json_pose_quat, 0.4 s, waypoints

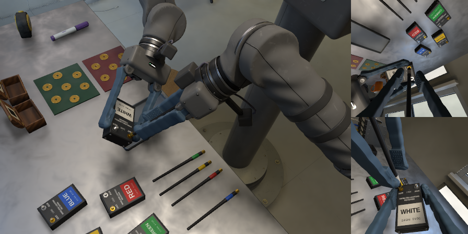R 630 106 193, 71 59 -38, 66 -38 64, 54. L 590 147 231, 56 -32 -77, 73 64 26, 27. Camera 752 440 722, -36 -47 -81, -85 51 8
{"right": {"position": [0.630, 0.106, 0.193], "rotation": [0.022, 0.620, 0.554, 0.555], "gripper": 0.054}, "left": {"position": [0.590, 0.147, 0.231], "rotation": [0.342, 0.426, 0.838, -0.019], "gripper": 0.027}}

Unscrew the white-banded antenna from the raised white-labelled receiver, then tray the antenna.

{"right": {"gripper": 0.044}, "left": {"position": [0.590, 0.147, 0.230], "rotation": [0.337, 0.631, 0.695, 0.070]}}
